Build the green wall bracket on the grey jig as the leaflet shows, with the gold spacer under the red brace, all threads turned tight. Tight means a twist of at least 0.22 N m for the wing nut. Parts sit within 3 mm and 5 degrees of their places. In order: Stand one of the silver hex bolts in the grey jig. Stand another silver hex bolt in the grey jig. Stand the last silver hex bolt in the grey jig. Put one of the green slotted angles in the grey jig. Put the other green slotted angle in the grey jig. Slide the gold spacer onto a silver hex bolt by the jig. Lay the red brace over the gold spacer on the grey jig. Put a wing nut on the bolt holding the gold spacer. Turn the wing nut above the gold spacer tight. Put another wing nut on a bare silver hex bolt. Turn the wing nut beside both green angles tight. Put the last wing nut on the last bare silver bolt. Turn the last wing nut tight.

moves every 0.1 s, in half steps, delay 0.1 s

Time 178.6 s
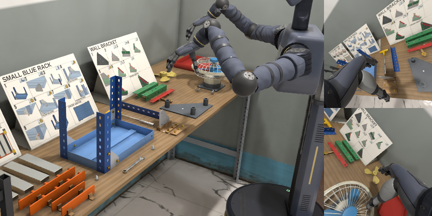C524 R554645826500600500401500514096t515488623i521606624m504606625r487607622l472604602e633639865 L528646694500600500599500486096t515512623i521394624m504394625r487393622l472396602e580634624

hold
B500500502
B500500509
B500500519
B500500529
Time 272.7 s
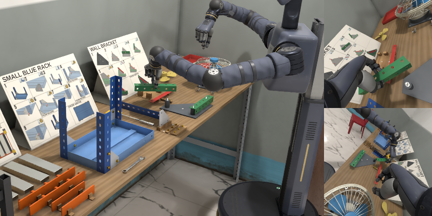C524 R561647800500600499443500418007t515531624i515563625m506543574r490540566l479539559e629622872 L503682741500600508502508400027t515474624i524432625m506432625r490458556l478458551e558645658

L586500455498560499500
L581510461500554497500
L571522466500544497500
L552536476498532499500
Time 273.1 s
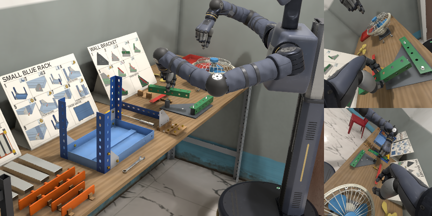C524 R561647800500600499443500418007t515531624i515563625m506543574r490540566l479539559e629622872 L518683732502600507465507406027t515474624i524432625m506432625r490458556l478458551e560648653

L529546488498522499500
L512544495
L503534500500504497500
L502520501
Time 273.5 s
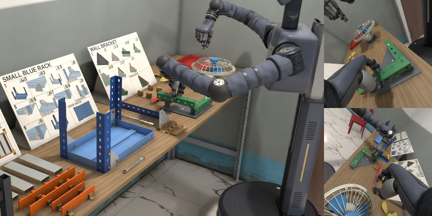C524 R561647800500600499443500418007t515531624i515563625m506543574r490540566l479539559e629622872 L525692729504600506450507414027t515474624i524432625m506432625r490458556l478458551e563653651

L502506501500500500500
hold
hold
hold
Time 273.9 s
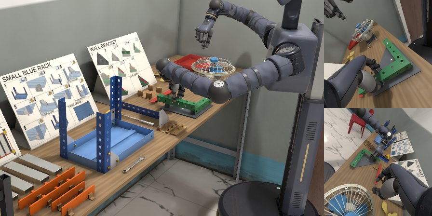C524 R561647800500600499443500418007t515531624i515563625m506543574r490540566l479539559e629622872 L526694729504600506450507414027t515474624i524432625m506432625r490458556l478458551e563654652

L501502498e500496497
L501502498499500502500e501496496
L501504498e500496497
L498504499
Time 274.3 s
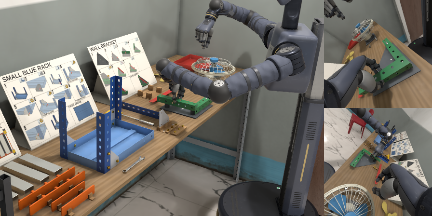C524 R561647800500600499443500418007t515531624i515563625m506543574r490540566l479539559e629622872 L526694729504600506450507414027t515474624i524432625m506432625r490458556l478458551e563653651

L498506499
L500506500
hold
hold
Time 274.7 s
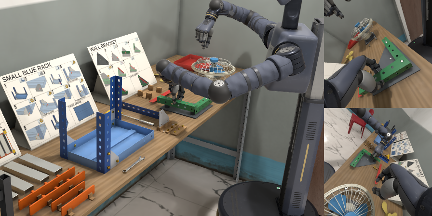C524 R561647800500600499443500418007t515531624i515563625m506543574r490540566l479539559e629622872 L525696729504600506450507414027t515474624i524432625m506432625r490458556l478458551e563653651

hold
L500504500
L500508500
L500508500
L503506500
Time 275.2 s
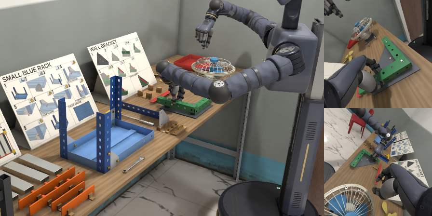C524 R561647800500600499443500418007t515531624i515563625m506543574r490540566l479539559e629622872 L525697729503600506450507414027t515474624i524432625m506432625r490458556l478458551e563654651

L503504500
hold
L500500500
hold
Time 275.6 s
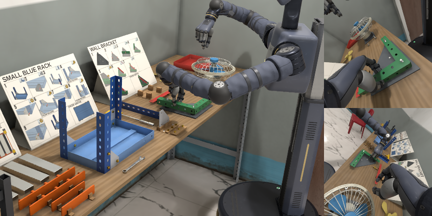C524 R561647800500600499443500418007t515531624i515563625m506543574r490540566l479539559e629622872 L526698729503600506450507414027t515474624i524432625m507432625r490458556l478458551e563654651

hold
L500500500t500489497i499506499m500505498r500499500
Lt501500500i500501500m500501500r500500499
Lt500502500i500498500m500499500r500501500
Lt500503500i500497500m500497500r500501500
Lt500503500i500496500m500496500
Lt500505500i500495500m500494500r500501502l500501501
Li500496500r500499504l501503503
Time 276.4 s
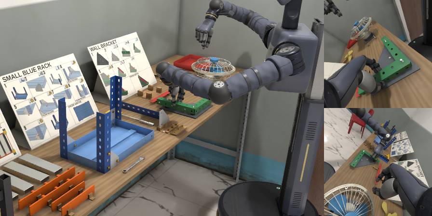C524 R561647800500600499443500418007t515531624i515563625m506543574r490540566l479539559e629622872 L526698729503600506450507414035t515478624i524428625m507428625r490459556l478458551e563654651

Lr500501505l500501504
Ll500501503
Lr500501506l500501506
L500494500
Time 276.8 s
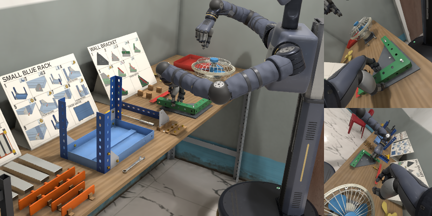C524 R561647800500600499443500418007t515531624i515563625m506543574r490540566l479539559e629622872 L526698729503600506450507414041t515481624i524425625m507425625r490460561l478460555e563655651

L500482500
L500470500r500500502
L500466500
L500470500
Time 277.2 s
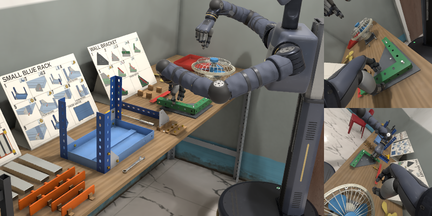C524 R561647800500600499443500418007t515531624i515563625m506543574r490540566l479539559e629622872 L526694729504600506450507414042t515482624i524425625m507425625r490460566l478461559e563653651

L500476500
L501486498
hold
hold
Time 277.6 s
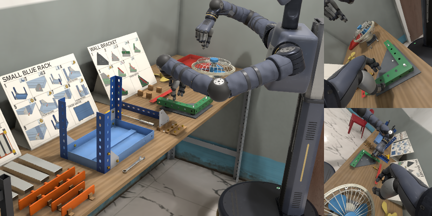C524 R561647800500600499443500418007t515531624i515563625m506543574r490540566l479539559e629622872 L526690729503600506450507414042t515482624i524425625m507425625r490460566l478461559e562651651

hold
Lt500501500i500498500m500501500
L500500500t500507501i498490501m499509497
Lt500518501i496481501m498523480
Lt500524500i493475499m499529461
Lt500524498m501521455
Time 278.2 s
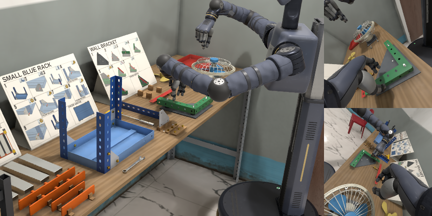C524 R561647800500600499443500418007t515531624i515563625m506543574r490540566l479539559e629622872 L526690729503600506450507414051t515493626i521411627m505442613r490460566l478461559e562651651

Li495488497m501508471
hold
Lm500500496
hold
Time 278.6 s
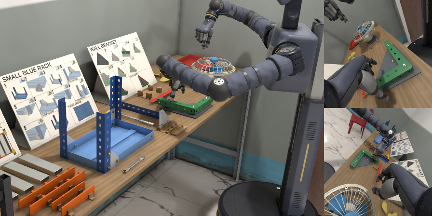C524 R561647800500600499443500418007t515531624i515563625m506543574r490540566l479539559e629622872 L526690729503600506450507414071t515512623i516395624m506456577r490460566l478461559e562651651

L499492504500498500500t500487502i500514502
L497476510500494500500t500484500i500517498
L489470528499486502500t500485499i500515497
L482474553497476503500t500490494i500512487
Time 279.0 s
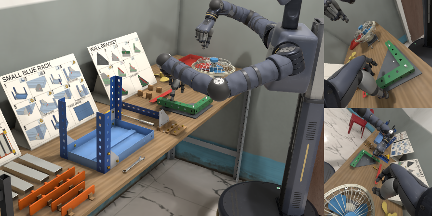C524 R561647800500600499443500418007t515531624i515563625m506543574r490540566l479539559e629622872 L525687730503600506453507412051t515499624i515410624m506456574r490460566l478461559e561650652

L475490576496468502500t501489487i501512485e482484543
L469508589494460500500t501490484i501510487
L469528586496456502500t501490488i501509494
L476548571496460502500t500490494i500502499
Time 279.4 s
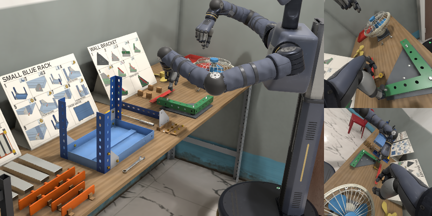C524 R561647800500600499443500418007t515531624i515563625m506543574r490540566l479539559e629622872 L519686746501600503476503403030t516486610i516424608m506456574r490460566l478461559e558648663

L484560547496468502500t500497498i501504500
L492560525497476503500t500496499
L496552507499484502500i500503500
L500538503
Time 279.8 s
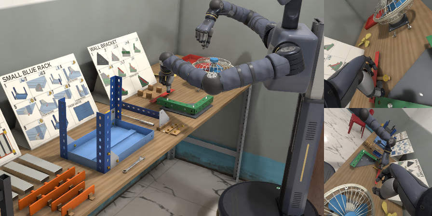C524 R561647800500600499443500418007t515531624i515563625m506543574r490540566l479539559e629622872 L516698755500600500497500400022t516479606i517429608m506456574r490460566l478461559e559653667

L500522500t500501500i500503499r500500499l501500500
Lt500495499i501507498m500500497r500500498l501500498
L501502498t500499500i500499500m500501500r499500500l501500500
Lm500500501r500500501l500500501
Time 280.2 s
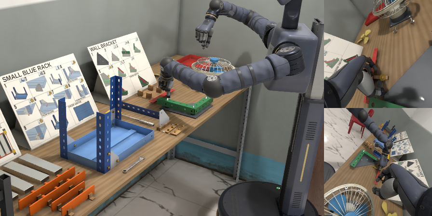C524 R561647800500600499443500418007t515531624i515563625m506543574r490540566l479539559e629622872 L516702755500600500499500400016t516476606i517433607m506456573r490460565l479461558e559654667

Li499496501
L500508500
L500522500
L500530500
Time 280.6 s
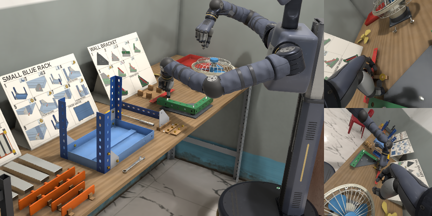C524 R561647800500600499443500418007t515531624i515563625m506543574r490540566l479539559e629622872 L516703755500600500499500400019t516477606i517429608m506456575r490460566l479461560e560655667

L500528500
L500520500e500502500
L501510498
hold
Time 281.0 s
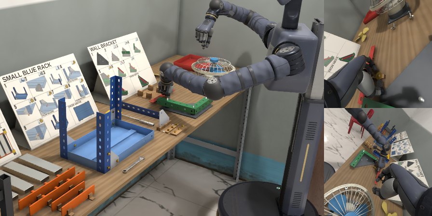C524 R561647800500600499443500418007t515531624i515563625m506543574r490540566l479539559e629622872 L516708755500600500499500400019t516477606i517429608m506456575r490460566l479461560e560657668

hold
L500500500
Lt501495500i501505500
hold
Li501505500
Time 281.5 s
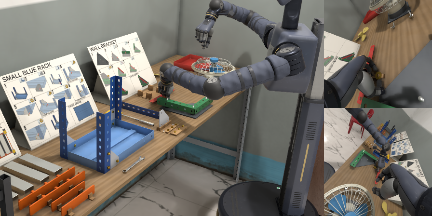C524 R561647800500600499443500418007t515531624i515563625m506543574r490540566l479539559e629622872 L516708755500600500499500400014t517473606i517433608m506456575r490460566l479461560e560657668

Li500505500
Lt500499500i500505500
Lt500499500i500505500
Lt500497500i500505500
